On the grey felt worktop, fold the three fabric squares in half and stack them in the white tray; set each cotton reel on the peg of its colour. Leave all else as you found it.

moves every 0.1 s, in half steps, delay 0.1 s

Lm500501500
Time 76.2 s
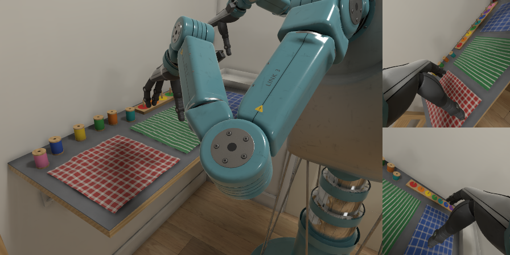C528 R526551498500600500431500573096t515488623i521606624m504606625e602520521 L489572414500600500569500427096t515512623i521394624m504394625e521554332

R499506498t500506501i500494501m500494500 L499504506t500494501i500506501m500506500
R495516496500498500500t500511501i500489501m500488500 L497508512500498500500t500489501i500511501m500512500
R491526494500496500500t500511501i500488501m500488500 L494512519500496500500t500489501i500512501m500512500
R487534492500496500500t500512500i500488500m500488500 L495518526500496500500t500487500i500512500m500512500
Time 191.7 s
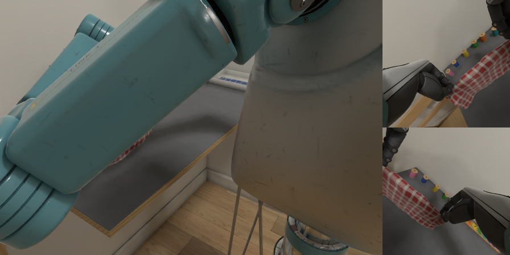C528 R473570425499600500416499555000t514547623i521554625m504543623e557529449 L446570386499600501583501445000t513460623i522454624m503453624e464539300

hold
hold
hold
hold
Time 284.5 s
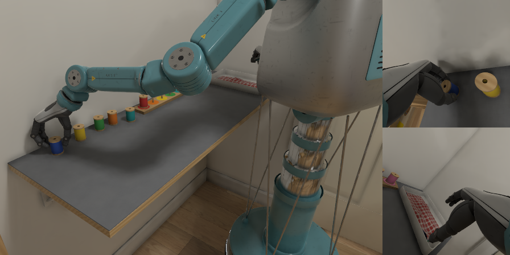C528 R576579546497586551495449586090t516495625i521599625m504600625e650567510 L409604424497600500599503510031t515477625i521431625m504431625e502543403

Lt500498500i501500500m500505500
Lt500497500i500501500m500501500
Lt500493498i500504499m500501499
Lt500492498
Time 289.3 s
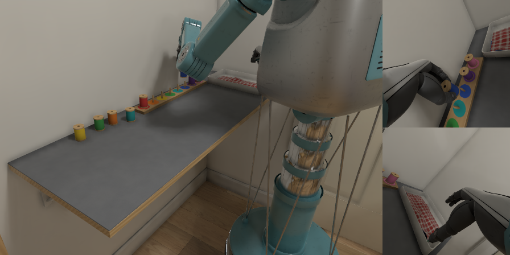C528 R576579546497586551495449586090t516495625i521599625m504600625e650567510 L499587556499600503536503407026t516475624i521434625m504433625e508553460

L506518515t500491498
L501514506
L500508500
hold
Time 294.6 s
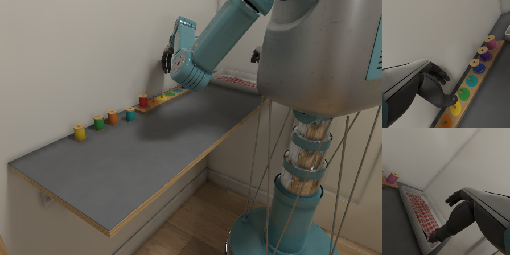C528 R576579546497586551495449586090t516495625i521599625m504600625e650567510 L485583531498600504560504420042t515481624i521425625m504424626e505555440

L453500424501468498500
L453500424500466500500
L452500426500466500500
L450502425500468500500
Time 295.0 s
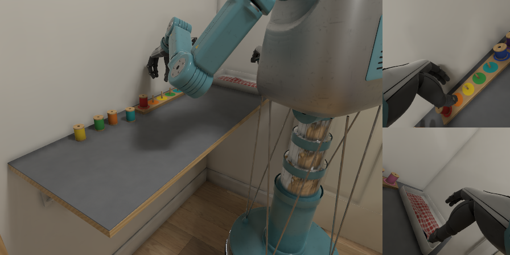C528 R576579546497586551495449586090t516495625i521599625m504600625e650567510 L475583514498600505578505437042t515481624i521425625m504424626e504554428

L449502423500468500500
L449502423500468500500
L449502426501468498500
L446504426501468498500
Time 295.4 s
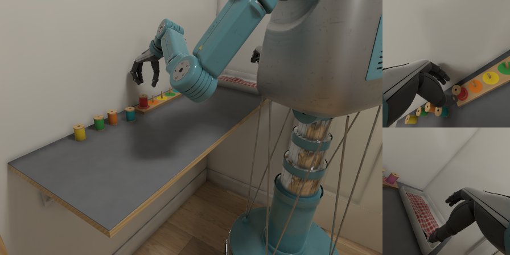C528 R576579546497586551495449586090t516495625i521599625m504600625e650567510 L463584498497600505591504458042t515481624i521425625m504424626e506553417

L446504426498468499500
L446504426498468499500
L446504426500470500500e504490473
L446506426500470500500
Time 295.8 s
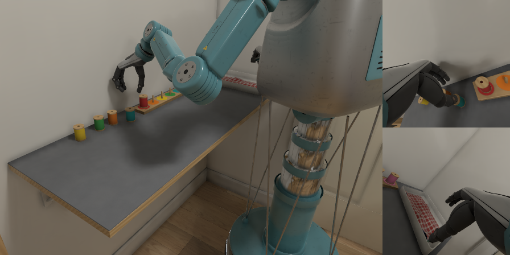C528 R576579546497586551495449586090t516495625i521599625m504600625e650567510 L450585480498600505599503483042t515481624i521425625m504424626e508551409

L443506427500470500500
L442506428500472500500
L442506431500474500500
L442508431500474500500
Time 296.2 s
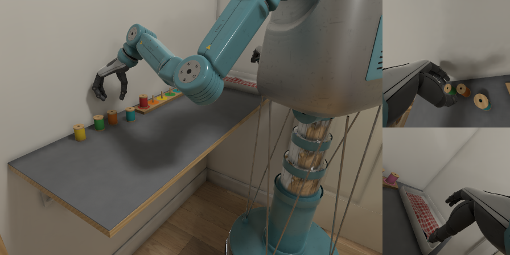C528 R576579546497586551495449586090t516495625i521599625m504600625e650567510 L439586466497600505600503502042t515481624i521425625m504424626e509550406

L442510431500476500500
L445510438500482500500e489486491
L451512446500486500500
L458514454
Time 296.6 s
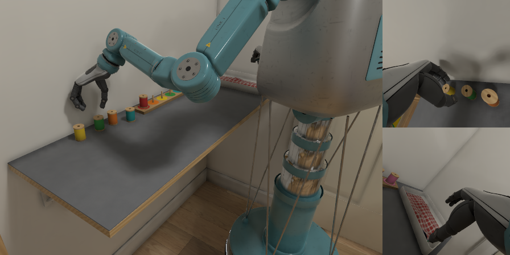C528 R576579546497586551495449586090t516495625i521599625m504600625e650567510 L426588450497600505598502519042t515481624i521425625m504424626e507547405

L464516461
L472518470
L481520482
L489518491
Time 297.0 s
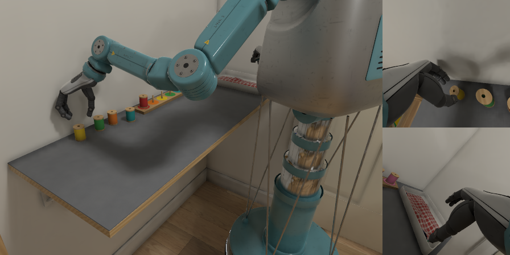C528 R576579546497586551495449586090t516495625i521599625m504600625e650567510 L420592444497600505598502520042t515481624i521425625m504424626e506546404

L497514498
L500508500
hold
hold
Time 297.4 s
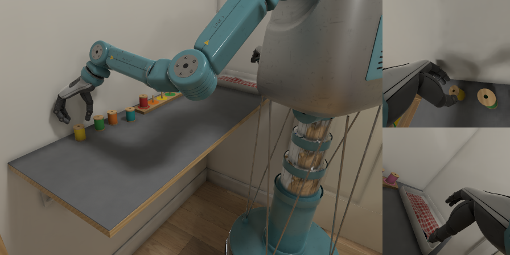C528 R576579546497586551495449586090t516495625i521599625m504600625e650567510 L419594443497600505598502520042t515481624i521425625m504424626e506547405

L500504500
L500510500
L501516498
L500522500
L500530500
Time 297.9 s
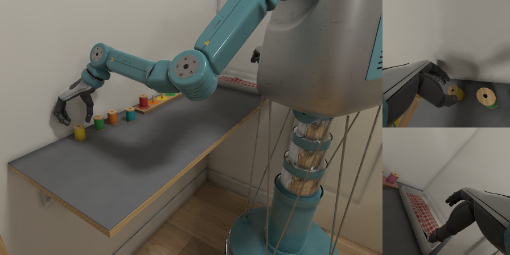C528 R576579546497586551495449586090t516495625i521599625m504600625e650567510 L419597443497600505598502520042t515481624i521425625m504424626e506548406

L500534500
L500530500
L500524500
L500514500
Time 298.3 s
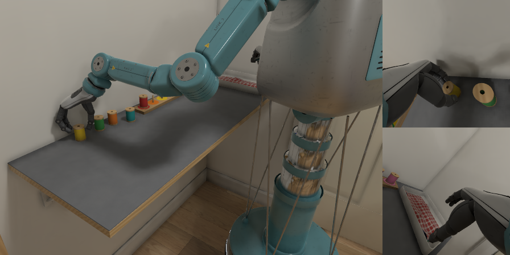C528 R576579546497586551495449586090t516495625i521599625m504600625e650567510 L419603443497600505598502520042t515481624i521425625m504424626e507549407

L500504500
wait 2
Lt500496500i500505500m500506500
hold
Lt500496500i500505500m500506500
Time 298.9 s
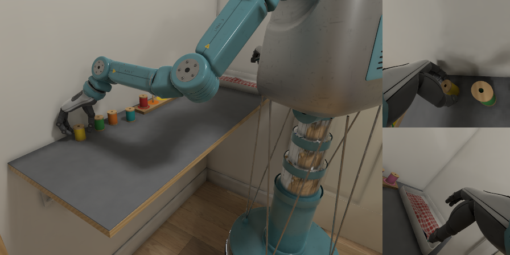C528 R576579546497586551495449586090t516495625i521599625m504600625e650567510 L419604443497600505598502520041t515481624i521426625m504425626e507549408

Lt500496500i500505500m500506499
Li500505500m500506500
Lt500497500i500505500m500506500
Lt500501500i500501500m500505500
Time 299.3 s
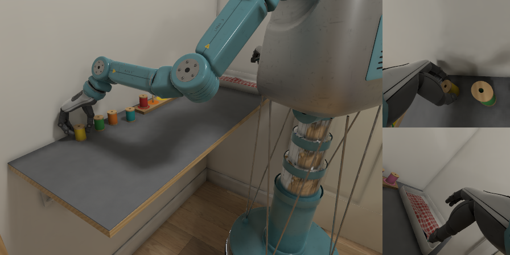C528 R576579546497586551495449586090t516495625i521599625m504600625e650567510 L419604443497600505598502520029t516477624i521432626m504434625e507549408

Lt500497499i500502499m500500499
Lt500492499i500504499m500500499
Lt500493499i500503499m500499499
Lt500495500
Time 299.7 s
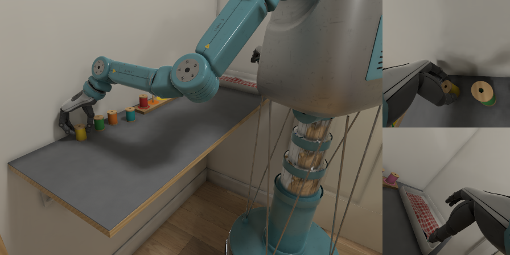C528 R576579546497586551495449586090t516495625i521599625m504600625e650567510 L419604443497600505598502520028t516477624i521433625m504435625e507549408

Lt500496499m500502499
Li499504499
Lt500494499i499505499m500503500
hold
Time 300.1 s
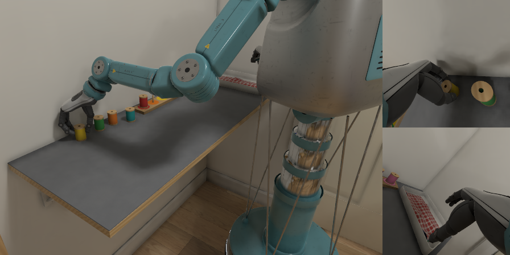C528 R576579546497586551495449586090t516495625i521599625m504600625e650567510 L419604443497600505598502520027t515476624i521433625m504434625e507549408

L500496500
L500486500t501493499
L500472500
L500458500m500502499
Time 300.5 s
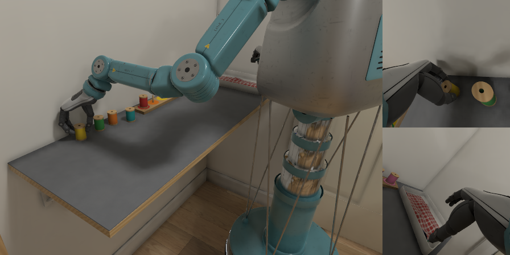C528 R576579546497586551495449586090t516495625i521599625m504600625e650567510 L419602443497600505598502520027t515476624i521434625m504435626e507549407

L505444504e492484484
L511432512i500505499e491484483
L524432527t500492498e496490489
L542444544500502500500e501498498
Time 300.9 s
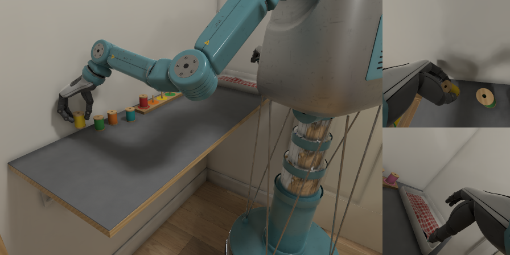C528 R576579546497586551495449586090t516495625i521599625m504600625e650567510 L421590445497600505598502520027t516476624i521434625m504435625e506546404

L552460559500506500500e505504504
L559478567500510500500i500506499
L558486572501512498500
L558492572500514497500
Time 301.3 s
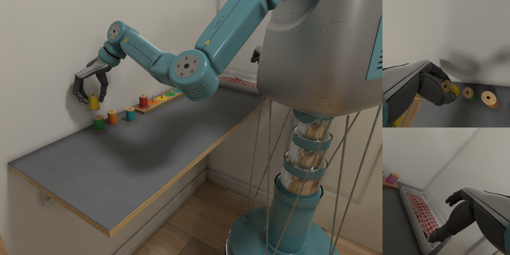C528 R576579546497586551495449586090t516495625i521599625m504600625e650567510 L431582456496600505599503516027t515476624i521433625m504435625e507547405

L557496573498514499500
L557498576500512500500
L557500576501512498500
L554502576501514498500e495512535
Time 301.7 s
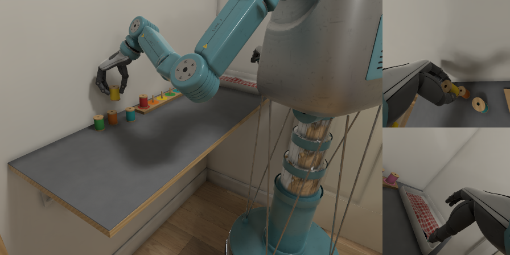C528 R576579546497586551495449586090t516495625i521599625m504600625e650567510 L443581472497600505600503506027t515476624i521434626m504435625e507550410

L554502576501514498500e495512539
L553504578501512498500e498516547
L550506578501512498500e502516552
L550506578500512500500e504516557
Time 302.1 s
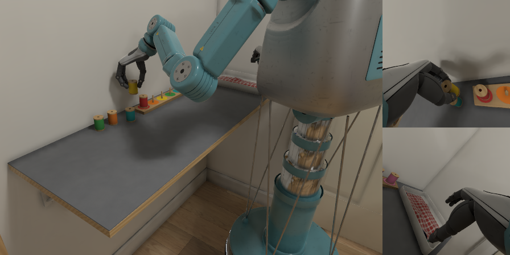C528 R576579546497586551495449586090t516495625i521599625m504600625e650567510 L455582489498600505600502497027t515476624i521434626m504435625e506554419

L550508578500510500500e507514559
L549508580501510498500
L544510576501510498500
L539512570501508498500
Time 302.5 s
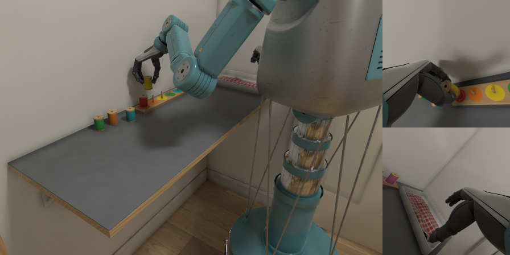C528 R576579546497586551495449586090t516495625i521599625m504600625e650567510 L466583506499600505599502489027t515476624i521434626m504435625e508557432

L533512562500506500500
L527514552
L520518542
L515522530
